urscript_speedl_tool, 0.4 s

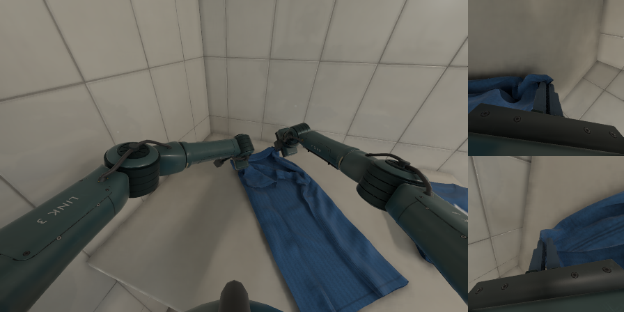R 204 433 654, -11 74 66, 27 66 -70, 4. L 7 438 573, -9 75 65, -26 -65 71, 3. Base. Head 0 36. Camera 1301, 0 59 81, 100 0 0

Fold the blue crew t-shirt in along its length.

speedl(in_tool([-0.015, 0.011, 0.042, 0.07, 0.00, 0.01]), a=5) # right
rq_move(244) # right
speedl(in_tool([0.014, -0.011, 0.043, -0.08, 0.01, -0.01]), a=5) # left
rq_move(245) # left
set_base([0.000, 0.000, 0.000])
set_head([0.00, 0.00])
